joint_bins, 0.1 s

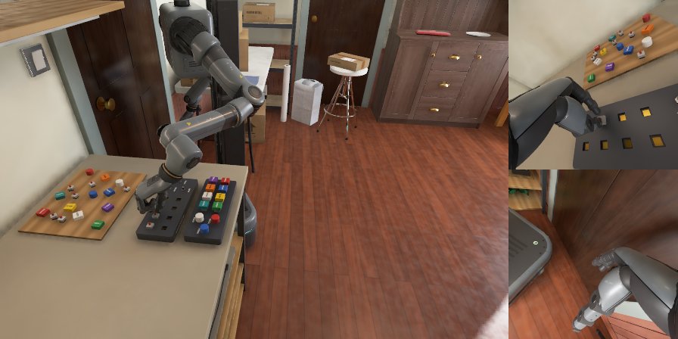R joints -59 14 0 97 45 -22 -40, 28 -368 569, -25 1 -97, 97 0 -25, 96, tips 17 -13 122, 29 106 123, 6 107 125, -18 107 121. L joints -35 42 39 102 79 -62 -42, 305 622 857, 5 0 -100, -99 13 -5, 0, tips 17 -36 124, 24 -57 125, 6 -44 75, -13 -40 67. Torso joints 690. Base. Camera 271 1337 1468, -30 -76 -58, -93 36 1

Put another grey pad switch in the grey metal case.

128 128 128 128 128 128 128 255 128 128 128 128 128 128 128 128 128 128 128 128 128 130 129 133 129 125 131 35 128 129 128 128 127 128 128 128 128 128 128 128 128 128 128 128
